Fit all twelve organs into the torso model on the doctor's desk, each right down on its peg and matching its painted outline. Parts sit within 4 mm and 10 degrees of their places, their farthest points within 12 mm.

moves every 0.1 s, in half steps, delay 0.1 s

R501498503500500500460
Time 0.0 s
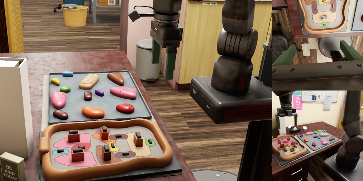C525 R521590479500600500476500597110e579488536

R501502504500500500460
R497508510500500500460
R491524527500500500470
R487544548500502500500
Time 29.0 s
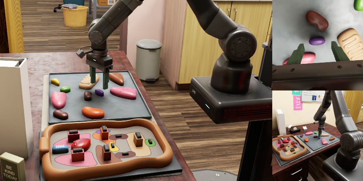C525 R469650582500600500429500570066e519516564

R503514499
R503528497
R503534497
R503530499
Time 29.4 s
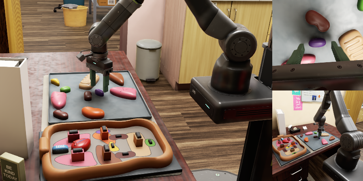C525 R469654582500600500428500570066e517518564

R503518499
R502510501
hold
hold
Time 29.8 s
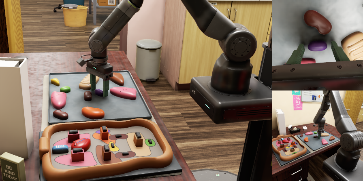C525 R469659582500600500428500570066e515521564

R501498498500500500460
R501498498500500500460
R503498499500500500460
hold
R502498501499500502460
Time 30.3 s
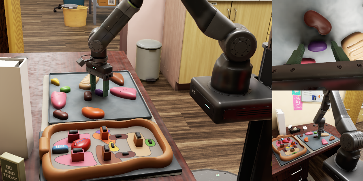C525 R469659582501600500428500570066e515521564

R500500500499500502490
R503500499500500500490
R503500499500500500490
hold
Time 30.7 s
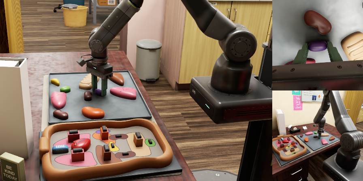C525 R469659582500600500428500570046e515521564

R502500501500500500500
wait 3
R501490498
R501474498
R503446499
R503426497
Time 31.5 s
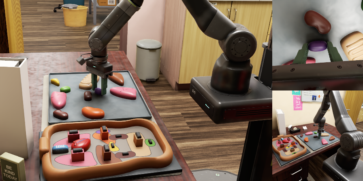C525 R469656582500600500428500570046e516519564

R504426489500508500500
R504444476500518500500
R507468452500536500500
R510488430500554500500
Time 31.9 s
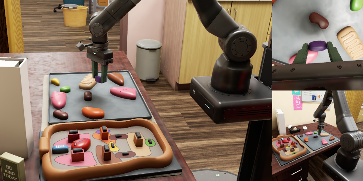C525 R470642579500600500433500574046e525511562

R512498409500570500500
R515500396500582500500
R517500388500586500500
R515498387497588501500
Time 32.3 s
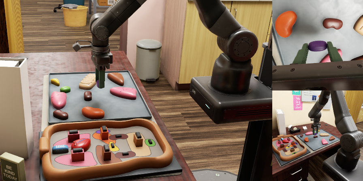C525 R472641560500600501478499597046e528509552

R515498389497590501500
R515500389500590500500
R515500387500588500500
R515500389497588501500
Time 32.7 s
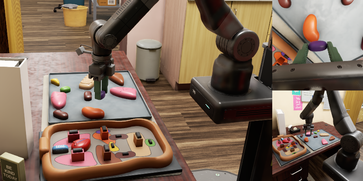C525 R475641536500600501543499590046e531509538

R515502394497586501500
R516506400498580499500
R512508418500566500500
R509506440500550500500
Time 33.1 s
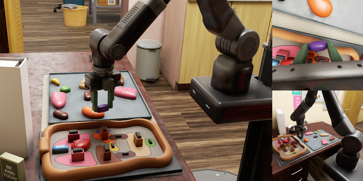C525 R478642512500600501588500547046e534511526

R505502466497530501500
R504502487497514501500
R503500497500506500500
hold
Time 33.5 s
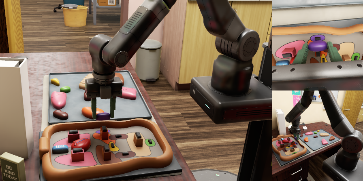C525 R479643503500600500597500523046e535512521

hold
hold
R499506502
R499516502
R499524502498500499500
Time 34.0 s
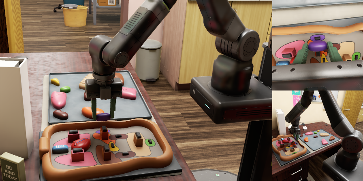C525 R479644503500600501597500523046e535513520

R501526503
R501528503
R502528501
R502524501
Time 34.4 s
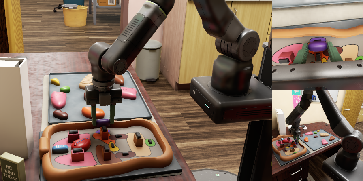C525 R479650503500600500597500523046e532516519

R502520501
R500516500
R502516501
R502518501499500502500
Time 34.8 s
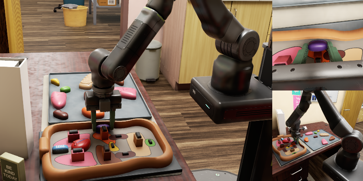C525 R479654503500600500597500523046e530519517

R500518500
hold
hold
hold
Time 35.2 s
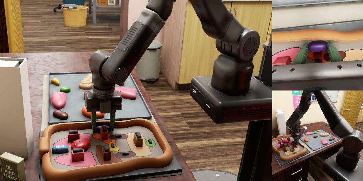C525 R479655503500600500597500523046e529520517

R501508503
R501502503500500500511
R501500503
hold
hold
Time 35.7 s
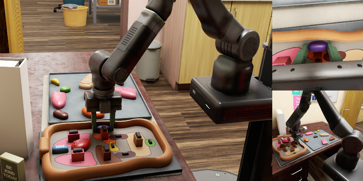C525 R479655503500600500597500523046e529520517

hold
hold
R502496501
R502486501
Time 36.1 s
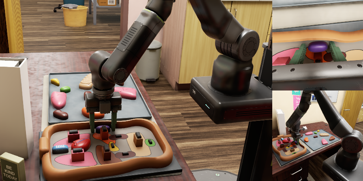C525 R479656503500600500597500523057e529520517

R502474501
R501452503
R501436503500498500493
R496446505500496500500
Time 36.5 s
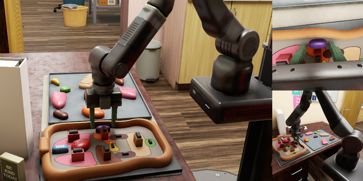C525 R479652503500600500597500523057e532516519

R486468510500492500500
R465486524500482500500
R443496540500468500500
R416504557500454500500
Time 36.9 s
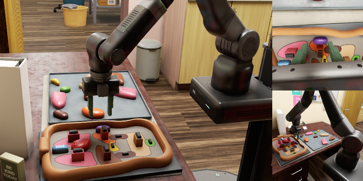C525 R475642505500600500595500530050e533513522

R400508569500444500500
R393518572500440500500
R395528571500440500500
R414532558499450502500
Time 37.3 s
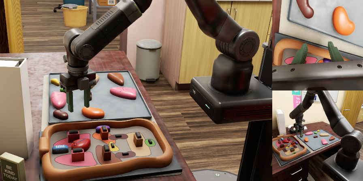C525 R454644519500600500576500565050e521522530

R438530543499464502500
R464520526501478503500
R483510513502488501500
hold
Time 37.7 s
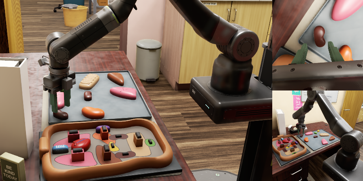C525 R439651529500600500555500584050e510532534

R500500500
hold
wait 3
R503498499
hold
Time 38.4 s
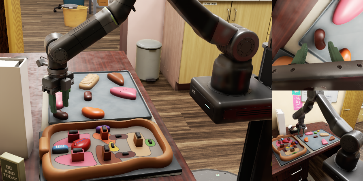C525 R439651529500600500553500585050e510533535

R503500499
hold
hold
hold
R503502505
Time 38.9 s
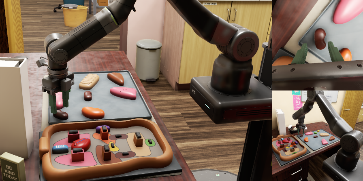C525 R439651529500600500553500585050e510533534

R501506509
R501514511
R501518511497500501500
R501524509
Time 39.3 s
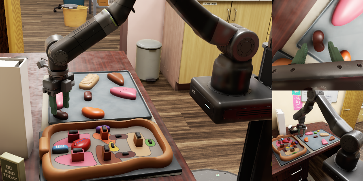C525 R439654531500600500553500585050e509534535

R501524504
R501520503
R502510501
R502504501
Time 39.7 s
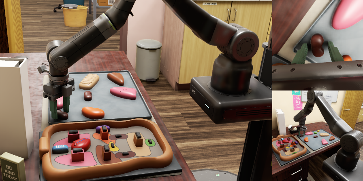C525 R439659532500600499553501585050e507537535

hold
hold
R502496501500500500460
R502498501500500500460
R502498501500500500460
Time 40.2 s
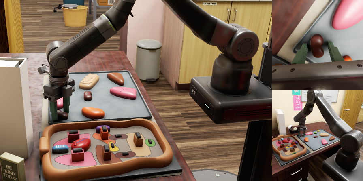C525 R439659532500600499553501585050e507537535

hold
R500498500500500500469
hold
hold
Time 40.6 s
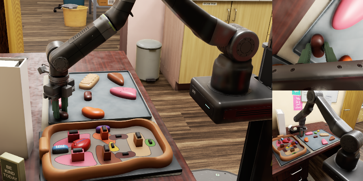C525 R439659532500600499553501585031e507537535

R502498501
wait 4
R502488501
R502474501
R502446501
R504426499
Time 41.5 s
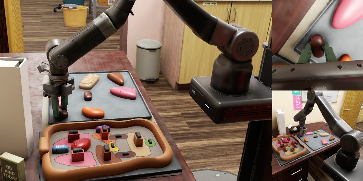C525 R439656532500600499553501585030e508536535

R511426491500496500500
R524444478500492500500
R543468457500484500500
R565488435500476500500
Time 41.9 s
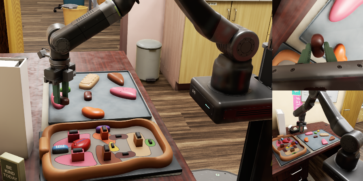C525 R440643530500600499551501586030e514526536

R583498418500470500500
R596498405501464498500
R600498400501462498500
R602500399500460500500
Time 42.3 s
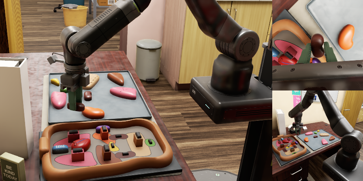C525 R458641512500600500530500595030e524519527

R602500399500460500500
R602502400498462499500
R598504404498464499500
R592506410499466497500
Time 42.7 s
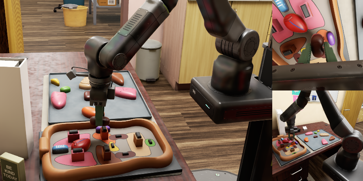C525 R480641490500600500501500600030e537514515

R575506425501470498500
R555506446500478500500
R533504469498488499500
R517500487498494499500
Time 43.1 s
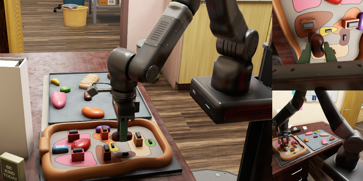C525 R496643473500600501478499598030e547514505

hold
R502498501
hold
hold
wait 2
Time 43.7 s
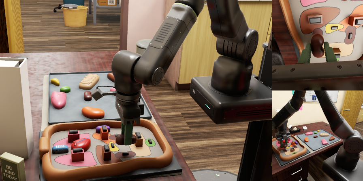C525 R499643471501600500476500597030e548514504

hold
R501498504
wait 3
R501504503
R501512503
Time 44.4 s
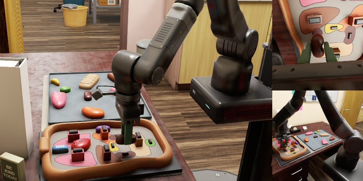C525 R498643471501600500476500597030e548514505

R501522503
R501528503
R501530503
R501526503
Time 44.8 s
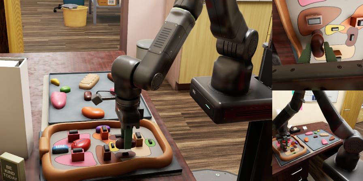C525 R498648471501600500476500597030e546517503

R501522503
R502520501
R502518501
R501516503
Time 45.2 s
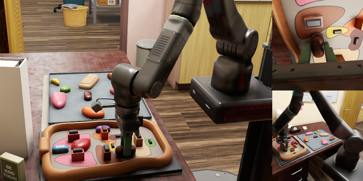C525 R498654471501600500476500597030e544520500

R501516503
R501516503498500499500
hold
hold
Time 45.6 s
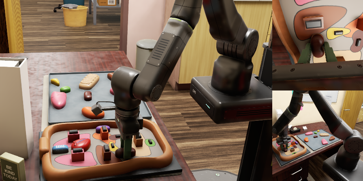C525 R498655471500600500476500597031e543521499

R501508503
R501502503500500500511
R501500503
hold
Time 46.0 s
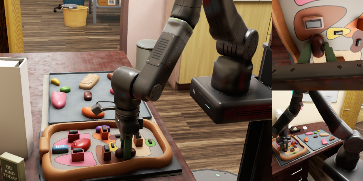C525 R498655471500600500476501597031e543521500

hold
R501494503
R501484503
R501472503
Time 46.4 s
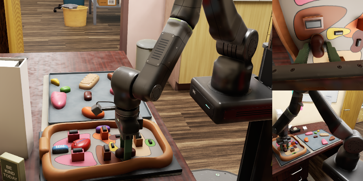C525 R498655471501600500476501597041e543521500

R501452503
R501438503500500500508
R498446508500498500500
R494466517500494500500
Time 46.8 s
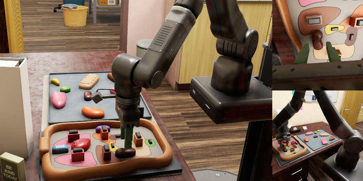C525 R498646471500600499476501597041e547515504

R485486539500484500500
R477494566500474500500
R465498594500462500500
R457498614500454500500
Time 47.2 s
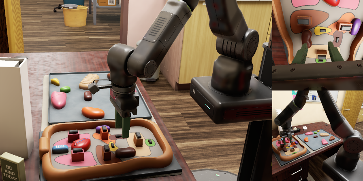C525 R495642479501600499465501594049e546512509

R452500628500450500500
R451500631500446500500
R451498633501446503500
R451498633501446503500
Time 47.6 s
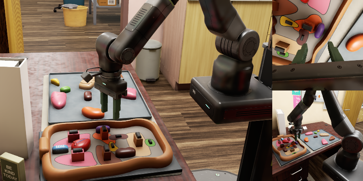C525 R483642509501600499429501571049e538510523

R449498631502446501500
R447500630502446501500
R449504631501446503500
R451508631499446502500
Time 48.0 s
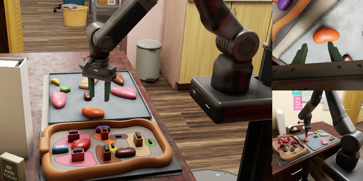C525 R472642538501600500407501537049e530510538

R451516627500448500500
R454526617502452501500
R463534595502460501500
R473532571501468503500
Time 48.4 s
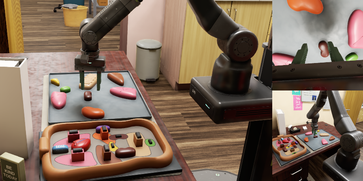C525 R463646562501600499400501504049e520515553

R485522541501480503500
R494510519502492501500
R498502506
hold
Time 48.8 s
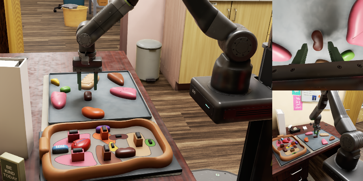C525 R458651573500600500401500488049e515520559

hold
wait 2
R503500497
hold
hold
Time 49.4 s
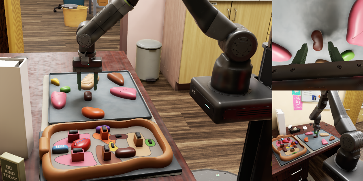C525 R458651573500600500401500488049e515520559

hold
R503512499
R503524499499498502500
R501530498
R503528499
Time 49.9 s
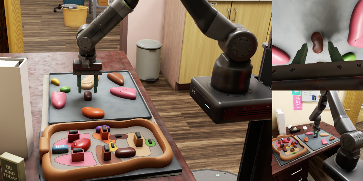C525 R458655573500600500401500487049e514522558

R503520499
R503510499
hold
hold
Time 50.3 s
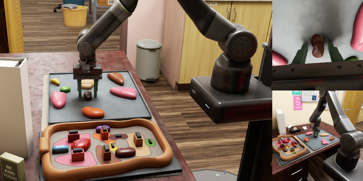C525 R458659572500600500401500487049e512525558

R502498501500500500460
R502498501500500500460
R500500500500500500460
hold
R503498499
R503498499500500500469
hold
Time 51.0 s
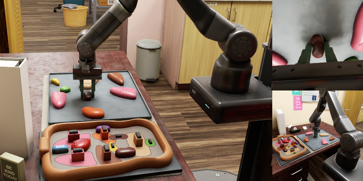C525 R458659572500600500401500487031e511525558

hold
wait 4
R502488501
R502472501
R503446499
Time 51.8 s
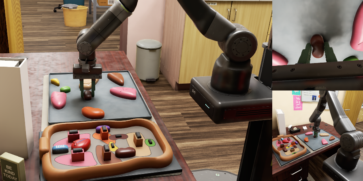C525 R458658572500600500401500487030e512525558

R503426497500502500500
R508428488500506500500
R513444473500514500500
R524468445500530500500
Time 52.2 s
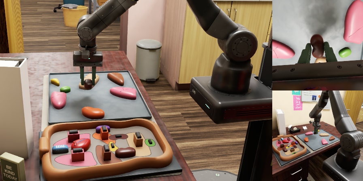C525 R459643571499600500400499491030e519516558

R537488417500544500500
R549496394500556500500
R554498379500564500500
R558498374498568499500
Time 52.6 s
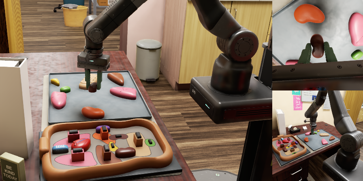C525 R468641551499600500404499526030e526511549

R558500372498570499500
R558500372498572499500
R558500372498572499500
R557504376498568499500
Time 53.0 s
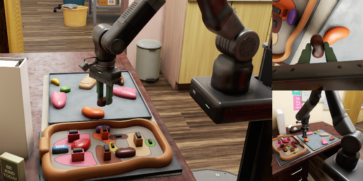C525 R480641523499600500430499572030e534508533

R553506383498564499500
R543506405498552499500
R531506430498540499500
R517504459498524499500
